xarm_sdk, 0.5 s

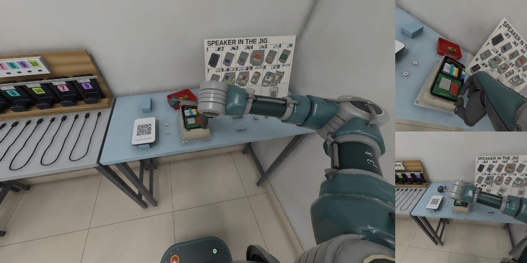R 514 -111 77, 1 0 -100, 98 -22 0, 1, tips 18 34 106, 18 57 108, 6 44 68, -10 41 60, -21 41 54. Base. Camera 129 -17 497, 63 -11 -77, -18 -98 0
arm.set_servo_cartesian([514.3, -111.5, 77.4, 179.8, -0.3, 77.5])
arm.set_gripper_position(10)
arm.move_thumb(17.7, 34.3, 106.1)
arm.move_index(18.5, 56.8, 107.8)
arm.move_middle(5.9, 44.0, 67.6)
arm.move_ring(-10.2, 40.9, 59.8)
arm.move_little(-21.4, 40.9, 54.4)
base.move(0.0, 0.0, 0.0)

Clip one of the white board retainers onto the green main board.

arm.set_servo_cartesian([516.2, -111.0, 69.0, 179.8, -0.3, 77.5])
arm.set_gripper_position(0)
arm.move_thumb(17.9, 37.0, 104.9)
arm.move_index(18.8, 54.0, 106.4)
arm.move_middle(5.8, 44.1, 67.8)
arm.move_ring(-10.4, 41.0, 59.6)
arm.move_little(-20.9, 40.8, 54.5)
